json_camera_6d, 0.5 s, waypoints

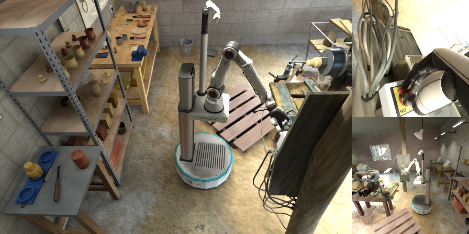R 701 124 1407, -4 73 -69, 73 49 48, 8, tips 21 52 176, 34 83 178, 8 80 178, -15 61 79, -31 59 72. Base. Camera 1387, -5 -69 -72
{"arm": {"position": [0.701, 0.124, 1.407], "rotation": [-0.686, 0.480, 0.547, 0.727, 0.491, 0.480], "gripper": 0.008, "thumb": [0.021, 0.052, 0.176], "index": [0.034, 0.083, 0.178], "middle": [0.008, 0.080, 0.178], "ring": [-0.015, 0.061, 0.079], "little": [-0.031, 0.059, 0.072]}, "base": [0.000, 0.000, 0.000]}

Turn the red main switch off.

{"arm": {"position": [0.701, 0.123, 1.407], "rotation": [-0.687, 0.479, 0.547, 0.726, 0.492, 0.481], "gripper": 0.000, "thumb": [0.021, 0.065, 0.171], "index": [0.032, 0.072, 0.174], "middle": [0.008, 0.074, 0.175], "ring": [-0.015, 0.061, 0.079], "little": [-0.030, 0.059, 0.072]}, "base": [0.000, 0.000, 0.000]}
